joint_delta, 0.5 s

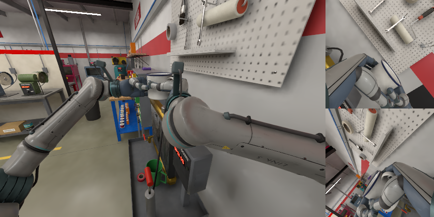R joints 125 28 98 110 12 83 -32, 520 98 756, 59 80 9, 80 -59 5, 74, tips 15 7 122, 21 97 121, 4 95 123, -14 95 120, -28 90 104. L joints 101 57 115 84 -8 -63 62, 530 114 743, -36 -93 4, -93 36 1, 93, tips 14 11 122, 21 -98 121, 4 -97 123, -12 -97 120, -28 -95 102. Torso joints 833. Head 11 23. Camera 141 18 821, 90 18 -39, 19 -98 0

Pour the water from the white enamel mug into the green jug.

R501498499499498502500485t502537491i500486502m500485499r500494501l500499501 L501501499504497504502483t501489502i500500500m500502500r500502500l500501501 E500500
